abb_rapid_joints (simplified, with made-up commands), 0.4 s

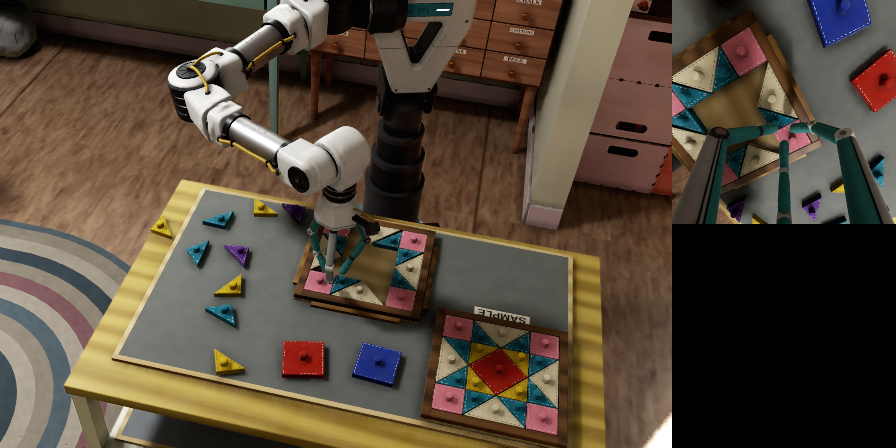R joints 83 53 -73 92 -97 97 -64, 563 -253 880, 0 0 -100, 20 -98 0, 22, tips 0 -17 199, 15 9 199, -15 9 199. Torso joints 288. Base. Camera 1579 -434 1992, -71 13 -69, 13 99 5
MoveAbsJ [83.3,53.1,-73.5,92.0,-97.3,97.1,-63.9], v10, fine, tool0;
g_MoveTo 21.8;
Set_thumb [0.0,-17.4,199.2];
Set_index [14.9,8.5,199.2];
Set_middle [-14.9,9.0,199.2];
Set_torso [288.1];
Set_base [0.0,0.0,0.0];

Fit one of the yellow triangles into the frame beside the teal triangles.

MoveAbsJ [83.9,64.0,-72.8,88.7,-95.4,96.7,-57.3], v300, fine, tool0;
g_MoveTo 21.6;
Set_thumb [0.0,-17.3,199.2];
Set_index [15.6,9.2,199.3];
Set_middle [-15.6,9.0,199.2];
Set_base [0.0,-0.1,0.0];
